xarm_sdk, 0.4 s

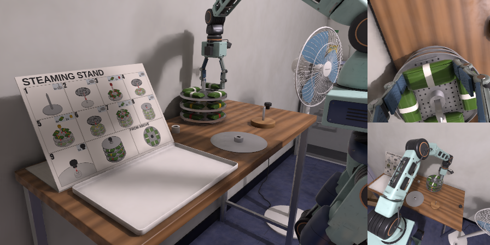R 604 -203 150, 0 -1 -100, -99 10 0, 89. Base. Camera 11 917 379, 53 -79 -31, -83 -56 1
arm.set_servo_cartesian([603.8, -202.7, 149.6, -179.9, -0.4, -95.9])
arm.set_gripper_position(547)
base.move(0.0, 0.0, 0.0)

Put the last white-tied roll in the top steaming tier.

arm.set_servo_cartesian([603.9, -202.8, 132.0, -179.9, 0.3, -95.9])
arm.set_gripper_position(518)
